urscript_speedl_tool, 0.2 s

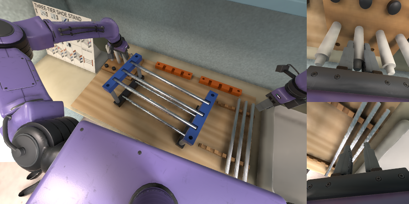R 461 459 206, 0 100 0, 96 0 28, 27. L -174 536 573, 10 97 23, -91 -1 42, 21. Base. Head 20 64. Camera 633, 0 90 44, 100 0 0

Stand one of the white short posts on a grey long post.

speedl(in_tool([0.000, 0.000, 0.000, 0.00, 0.00, 0.00]), a=5) # right
rq_move(182) # right
speedl(in_tool([-0.014, -0.002, -0.067, 0.00, 0.00, 0.00]), a=5) # left
rq_move(255) # left
set_base([0.000, 0.000, 0.00])
set_head([0.00, 0.00])
